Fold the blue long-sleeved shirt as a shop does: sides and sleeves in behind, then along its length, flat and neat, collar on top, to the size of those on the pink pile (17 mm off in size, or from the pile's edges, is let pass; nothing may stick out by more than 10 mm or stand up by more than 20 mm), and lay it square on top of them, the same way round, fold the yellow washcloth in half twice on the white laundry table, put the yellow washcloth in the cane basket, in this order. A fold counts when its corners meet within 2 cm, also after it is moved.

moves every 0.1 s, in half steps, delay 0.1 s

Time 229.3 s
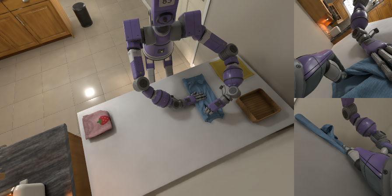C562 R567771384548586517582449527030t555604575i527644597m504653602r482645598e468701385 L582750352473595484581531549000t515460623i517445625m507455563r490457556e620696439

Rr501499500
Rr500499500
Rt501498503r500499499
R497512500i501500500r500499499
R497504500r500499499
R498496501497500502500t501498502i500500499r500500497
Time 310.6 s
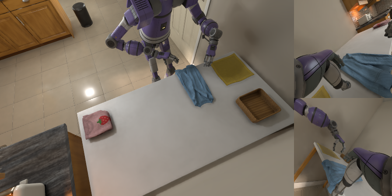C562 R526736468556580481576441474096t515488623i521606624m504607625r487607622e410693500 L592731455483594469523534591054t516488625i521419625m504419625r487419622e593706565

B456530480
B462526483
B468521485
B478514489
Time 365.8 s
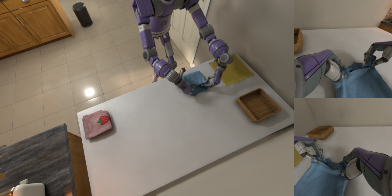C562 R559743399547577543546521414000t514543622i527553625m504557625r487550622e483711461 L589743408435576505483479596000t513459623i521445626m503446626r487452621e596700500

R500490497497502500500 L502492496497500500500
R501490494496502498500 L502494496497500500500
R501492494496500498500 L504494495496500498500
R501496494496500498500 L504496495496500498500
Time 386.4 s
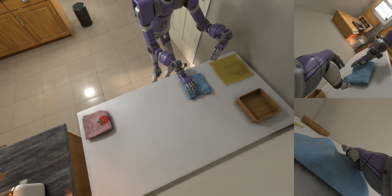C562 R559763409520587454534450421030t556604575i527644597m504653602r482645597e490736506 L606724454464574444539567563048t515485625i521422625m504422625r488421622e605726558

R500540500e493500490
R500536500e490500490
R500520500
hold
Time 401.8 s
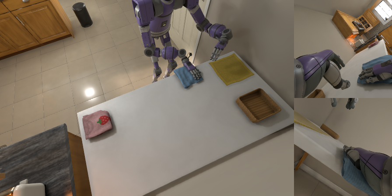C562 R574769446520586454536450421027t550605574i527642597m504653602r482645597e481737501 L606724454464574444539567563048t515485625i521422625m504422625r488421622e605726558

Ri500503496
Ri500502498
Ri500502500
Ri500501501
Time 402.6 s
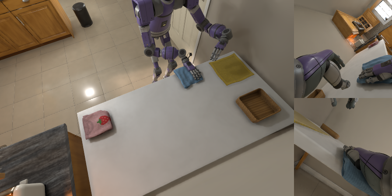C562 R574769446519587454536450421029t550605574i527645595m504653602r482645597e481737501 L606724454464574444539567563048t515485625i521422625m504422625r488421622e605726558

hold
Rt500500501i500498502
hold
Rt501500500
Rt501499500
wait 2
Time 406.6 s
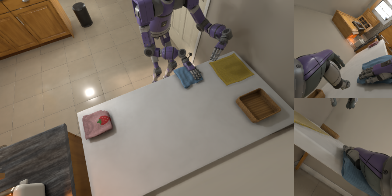C562 R574769446520587454536450421028t551605574i527644596m504653602r482645597e481737501 L606724454464574444539567563048t515485625i521422625m504422625r488421622e605726558

Rt501499500i500501499
hold
hold
hold
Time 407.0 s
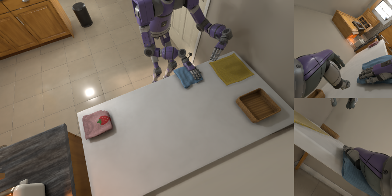C562 R574769446520587454536450421030t551605574i527645595m504653602r482645597e481737501 L606724454464574444539567563048t515485625i521422625m504422625r488421622e605726558

Ri500499500
hold
Ri499498501
Ri499497502
hold
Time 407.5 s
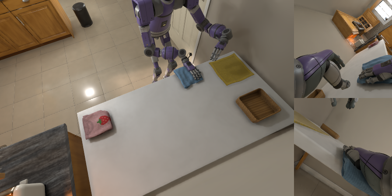C562 R574769446520587454536450421028t551605574i527642597m504653602r482645597e481737501 L606724454464574444539567563048t515485625i521422625m504422625r488421622e605726558

Ri500498502
hold
Ri500499502
hold
hold
hold
Rt500500501i500500501
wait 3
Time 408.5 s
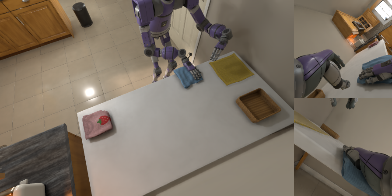C562 R574769446520587454536450421028t551605574i527643597m504653602r482645597e481737501 L606724454464574444539567563048t515485625i521422625m504422625r488421622e605726558

hold
hold
Rt500500499
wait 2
Ri500499500
Ri500499500
Ri499500500
Ri500501500
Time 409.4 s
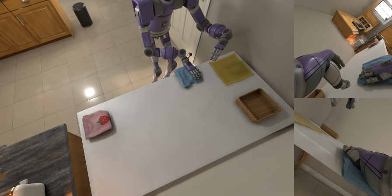C562 R574769446520587454536450421029t551605574i527643596m504653602r482645597e481737501 L606724454464574444539567563048t515485625i521422625m504422625r488421622e605726558

hold
Ri500499501
hold
hold
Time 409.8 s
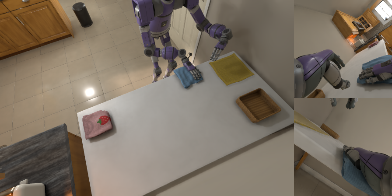C562 R574769446520587454536450421029t551605574i527643597m504653602r482645597e481737501 L606724454464574444539567563048t515485625i521422625m504422625r488421622e605726558

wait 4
Rt500500501
hold
hold
hold
Ri500499501
hold
hold
Rt500500499
hold
R497494500
R495470504499500498500
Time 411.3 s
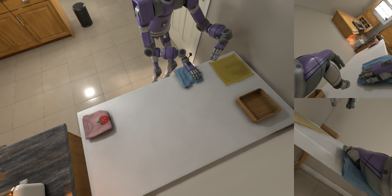C562 R574769446519587454536450421028t551605574i527643597m504653602r482645597e481737501 L606724454464574444539567563048t515485625i521422625m504422625r488421622e605726558

R490448510495500496500
R485442519489500496500t502500501
R475446529484502492500t504499501i500501500e468506514
R463454541477504490500e456506521
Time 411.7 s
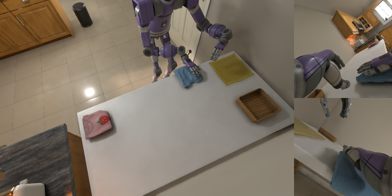C562 R571758449522583449534445424028t553605574i527643597m504653602r482645597e476738503 L606724454464574444539567563048t515485625i521422625m504422625r488421622e605726558

R459464549474502489500e449506529
R456476551472502489500e447504530
R459488549470502487500
R461494547470500487500
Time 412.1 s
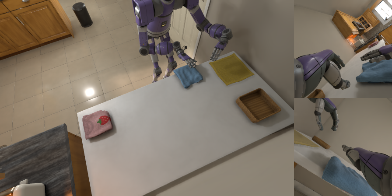C562 R562751458527570434527428436030t555604575i527644597m504653602r482645597e465739509 L606724454464574444539567563048t515485625i521422625m504422625r488421622e605726558

R461498545470500487500
R465502539470500487500
R471506535472500489500
R473508528473500491500
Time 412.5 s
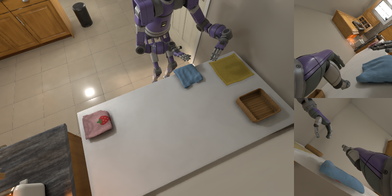C562 R554750468534548419519412456030t555604575i527644597m504653602r482645597e458738512 L606724454464574444539567563048t515485625i521422625m504422625r488421622e605726558

R475512524474500489500
R477516520474500489500
R481518517477500490500
R484518512478500491500
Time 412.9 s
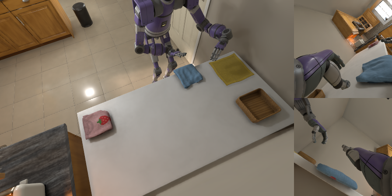C562 R549752473537528412511404474030t555604575i527644597m504653602r482645597e457738512 L606724454464574444539567563048t515485625i521422625m504422625r488421622e605726558

R490514507485500494500
R497506502493500498500
hold
hold
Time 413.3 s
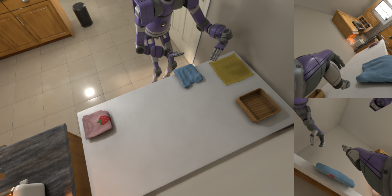C562 R548753474538520410508402481030t555604575i527644597m504653602r482645597e458738512 L606724454464574444539567563048t515485625i521422625m504422625r488421622e605726558

hold
Rt509494503i499496504m500498502
Rt523470518i497485514m500489510r501495505
Rt516440536i496476520m500477517r502485514
Rt485416545i496470520m500464519r504475520
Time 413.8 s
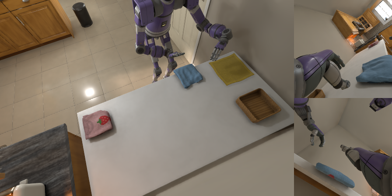C562 R548753474538521410509402481037t571589584i525635606m504647608r483642600e458738512 L606724454464574444539567563048t515485625i521422625m504422625r488421622e605726558

Rt446413533i497478513m500468513r504475516
Rt445439514i498485507m500477506r503476511
Rt465468501m500489502r501486505
Rt489486497
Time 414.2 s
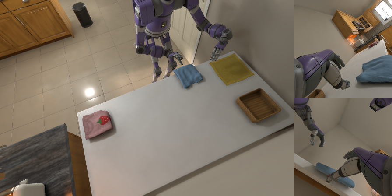C562 R548753474538521410509402481096t522493625i521607624m504608625r487609621e458738512 L606724454464574444539567563048t515485625i521422625m504422625r488421622e605726558

Rt493495498r500498501
hold
Rt496501500i500498501m500498500r500498500
R501498494
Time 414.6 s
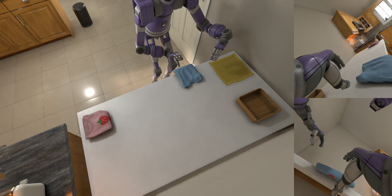C562 R548753474538521410509402481096t515488623i521606624m504607625r487607621e458738512 L606724454464574444539567563048t515485625i521422625m504422625r488421622e605726558

R505494486t500503501i500497501m500496500r500496500
R507494482
R508494481t500504501i500498500
R508494481t500505501i500498500r500498500
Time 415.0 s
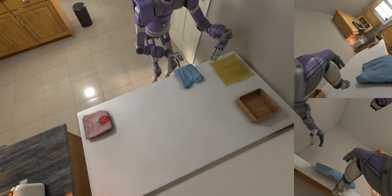C562 R549752470538521410509402481096t515491624i521602625m504603625r487603621e459738510 L606724454464574444539567563048t515485625i521422625m504422625r488421622e605726558

R507494480502502499500t500511503i500494502m500497501r500496500
R507496480t500503500i500497500m500496500
R510498480t500508502i500493501r500495500
R510498480t500494498i500502499m499499500r500498500
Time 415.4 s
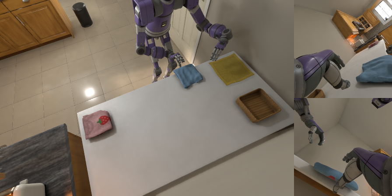C562 R551751466537521410508402480083t515499626i521595627m505599625r487599621e461738508 L606724454464574444539567563048t515485625i521422625m504422625r488421622e605726558

R507500480t500499499i500502498m499495500r500495500
R507500480i500500497r500495500
R509502478t500504499i500498498m500495500r500494500
R508504481m500495500r500495500
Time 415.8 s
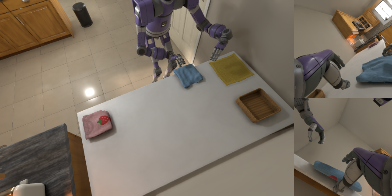C562 R552751461537521410508402480080t515498625i521592626m504594625r487593621e462738506 L606724454464574444539567563048t515485625i521422625m504422625r488421622e605726558

R508504481t500505500i500500499m500495500r500495500
R507504482t500505500i500496500m500495500r500496500
R506504485t500505500m500495500r500495500
R506502491t500504500i500495500m500495500
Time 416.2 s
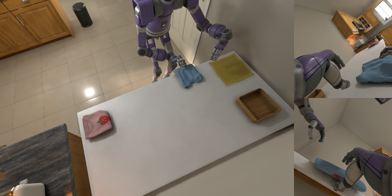C562 R554752457537521410508402480069t515504624i521589626m504588625r487587621e464738504 L606724454464574444539567563048t515485625i521422625m504422625r488421622e605726558

Rt500504500i500496500m500496500
Rt500502500i501500500m500499500
Rt500511500i500495500m500497500r500497500
Rt500501500i500499500m500498500r500498500
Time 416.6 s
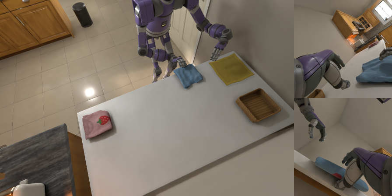C562 R554752457537521410508402480063t515508624i521586626m504585625r487585621e465738504 L606724454464574444539567563048t515485625i521422625m504422625r488421622e605726558

Rt500503500i500496500m500497500r500497500
R498500501t500509499i500494499m500496499
Rt500501500i500499500m500498500
Ri500499500
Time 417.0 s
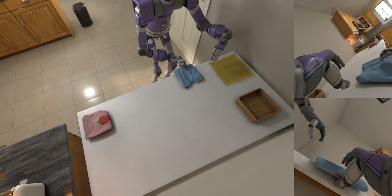C562 R554752457537521410508402480049t516517624i521580625m504581625r488582621e464738504 L606724454464574444539567563048t515485625i521422625m504422625r488421622e605726558

Rt499498500i500499500m500498500r500498500
Rt500505500i500497500m500499500r500493500
R500502500t500501500i500499500m500498500r500499500
Rt500506500i500496500m500498500r500495500
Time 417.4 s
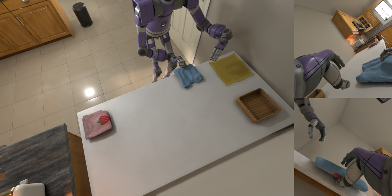C562 R554752457537521410508402480048t515517624i521579625m504580625r488577621e464738504 L606724454464574444539567563048t515485625i521422625m504422625r488421622e605726558

Rt500498500i500499500m500499500r500502500
Rt500501500i500498500m500498500r500499500
Rt500503500i500498500r500495500
Rt500501500i500499500r500498500
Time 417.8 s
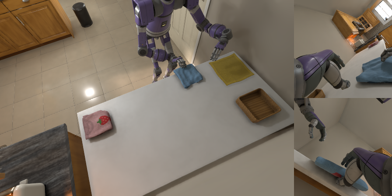C562 R554753457537521410508402480045t515517624i521577625m504577625r487577621e465738504 L606724454464574444539567563048t515485625i521422625m504422625r488421622e605726558

Rt500503500i500498500m500499500r500496500
R500502503t501515497i500491499m500495499r500497500
Rt500501500i500499500m500499500r500499500
Rt501511498i500494499m500496499r500496500
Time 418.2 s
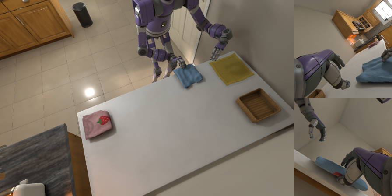C562 R554753457537521410508402480033t516525624i521572625m504574625r488572621e465738505 L606724454464574444539567563048t515485625i521422625m504422625r488421622e605726558

Rt499496501i500500501m500499500r500499500
Rt499500500i500499500m500500501r500497500
Rt500510498i500494499m500497500r500497500
Rt502526492i500485496m500492498r500496500
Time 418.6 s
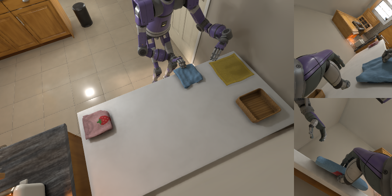C562 R554753457537521410508402480024t515531623i521567625m504572625r488569621e465738505 L606724454464574444539567563048t515485625i521422625m504422625r488421622e605726558

R500502500t504534486i499480494m500488497
R498502501t503527488i499483494m500490497r500496500
Rt503520490m500492498r500496500
R498504501t503521490i500484495r500496500
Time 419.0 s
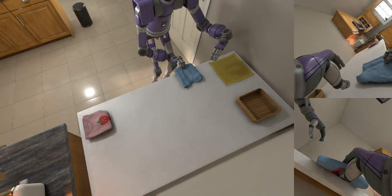C562 R554753457537521410508402480006t516542620i520562623m504564623r488565622e465738505 L606724454464574444539567563048t515485625i521422625m504422625r488421622e605726558

R500506500t503522489i500483494m501493498r500496500
R501506502t503523488i500482494m501493498r500496500
R500506503t503524488i500481493m501492498r500496500
R498506501
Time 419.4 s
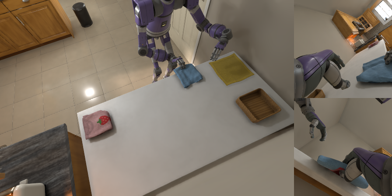C562 R554754458537521410508402480006t517542621i521562624m504563624r487561622e465738505 L606724454464574444539567563048t515485625i521422625m504422625r488421622e605726558

R498506501t503525487i499480493m500492497r500497500
R500504500m500491497
R501504502t502526487r500497499
Rt503527486i499479492r500497499
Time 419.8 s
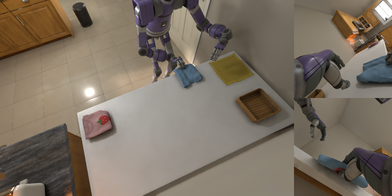C562 R554755458537521410508402481005t517541621i520561625m504561624r487561622e465738505 L606724454464574444539567563048t515485625i521422625m504422625r488421622e605726558

R500502500500500500500m500491497r500496499
Rt503528485i500478491
hold
Rm501491496
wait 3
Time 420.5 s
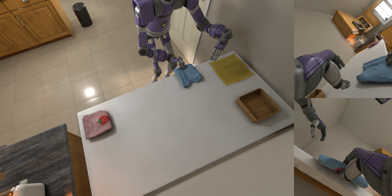C562 R554755458537521410508402481005t516541622i519561625m504561624r487559622e465738505 L606724454464574444539567563048t515485625i521422625m504422625r488421622e605726558

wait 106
R500482497507500502500
R500462497514500505500e474494492
R500454497515500506500e471494492
R504452495515498506500i501478491e474496499
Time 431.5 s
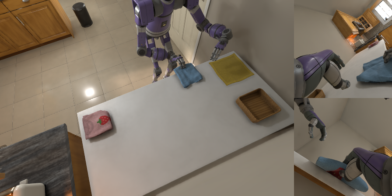C562 R554749457537530412511404473005t516541622i519561625m504561624r487558622e461737504 L606724454464574444539567563048t515485625i521422625m504422625r488421622e605726558

R503452490518500507500r500498500e480498503
R505452486519500508500t503529485m500491496
R508452481519500508500
R509452478520500507500
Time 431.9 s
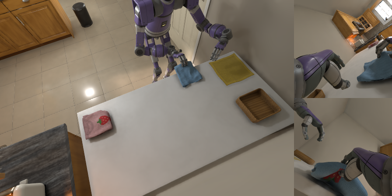C562 R555738454534546418518411458005t518541622i524560625m504560624r487557622e458737504 L606724454464574444539567563048t515485625i521422625m504422625r488421622e605726558

R510450477522500509500t502530484m501490496r501498499
R512452476522500509500
R511454474522500509500i496478491
R511456474523500510500e532498476
